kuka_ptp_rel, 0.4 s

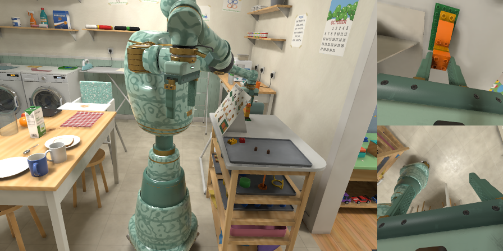R joints 94 -9 67 106 24 145 23, 336 -484 422, 0 0 -100, 0 -100 0, 110. L joints 22 74 -29 50 108 -87 -73, 310 714 124, 0 2 -100, 92 40 1, 30. Torso joints 463. Base. Camera 595 -1018 610, -38 85 -37, 91 42 5

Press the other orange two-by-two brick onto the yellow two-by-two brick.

R: PTP_REL {A1 -0.03, A2 -0.11, A3 -0.04, A4 0.04, A5 -0.02, A6 0.02, A7 0.05}
L: PTP_REL {A1 -0.12, A2 0.37, A3 0.08, A4 0.43, A5 0.33, A6 -0.28, A7 0.31}
L: GRIP(0.0)
